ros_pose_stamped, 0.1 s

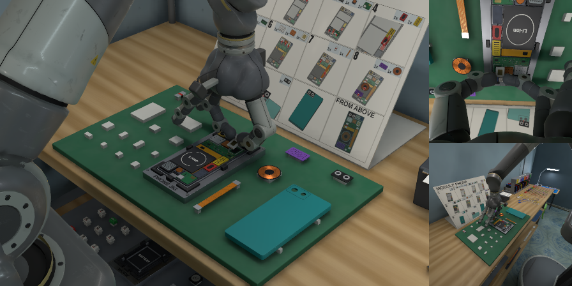R 570 210 47, 0 0 -100, -9 100 0, 9, tips 0 -18 158, 30 118 162, 0 14 160, -30 121 160. Base. Camera -72 -533 692, 52 65 -55, 77 -63 -2
pose: {position: {x: 0.5699, y: 0.2103, z: 0.0467}, orientation: {x: -0.045, y: 0.999, z: 0.002, w: 0.001}}
gripper: {position: 0.0086}
thumb: {thumb_x: 0.0000, thumb_y: -0.0178, thumb_z: 0.1583}
index: {index_x: 0.0303, index_y: 0.1181, index_z: 0.1623}
middle: {middle_x: 0.0000, middle_y: 0.0141, middle_z: 0.1600}
ring: {ring_x: -0.0303, ring_y: 0.1210, ring_z: 0.1604}
base: {forward: 0.0000, left: 0.0000, turn_left: 0.000}

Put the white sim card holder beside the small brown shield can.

pose: {position: {x: 0.5693, y: 0.2061, z: 0.0405}, orientation: {x: -0.045, y: 0.999, z: 0.000, w: 0.000}}
gripper: {position: 0.0063}
thumb: {thumb_x: 0.0000, thumb_y: -0.0166, thumb_z: 0.1579}
index: {index_x: 0.0303, index_y: 0.1185, index_z: 0.1620}
middle: {middle_x: 0.0000, middle_y: 0.0127, middle_z: 0.1591}
ring: {ring_x: -0.0303, ring_y: 0.1209, ring_z: 0.1605}
base: {forward: -0.0001, left: 0.0000, turn_left: 0.000}
